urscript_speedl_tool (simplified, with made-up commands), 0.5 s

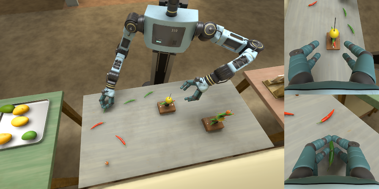R -259 833 405, -30 61 -73, -92 0 39, 0, tips 19 -6 131, 19 7 131, -19 13 131, -19 -12 131. L 263 672 411, -67 73 -12, -17 0 99, 60, tips 19 38 131, 19 -39 131, -19 -39 131, -19 39 131. Base. Camera 1719, 0 86 52, 100 0 0

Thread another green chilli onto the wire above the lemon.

right: speedl(in_tool([0.062, -0.072, -0.081, 0.32, 0.00, -0.25]), a=5)
right: rq_move(255)
right: set_thumb([0.000, 0.000, 0.000])
right: set_index([0.000, 0.000, 0.000])
right: set_middle([0.000, 0.003, 0.001])
right: set_ring([0.000, -0.002, 0.001])
left: speedl(in_tool([-0.153, 0.051, 0.036, 0.00, 0.00, 0.00]), a=5)
left: rq_move(118)
left: set_thumb([0.000, 0.000, 0.000])
left: set_index([0.000, 0.000, 0.000])
left: set_middle([0.000, 0.000, 0.000])
left: set_ring([0.000, 0.000, 0.000])
set_base([0.000, 0.000, 0.000])
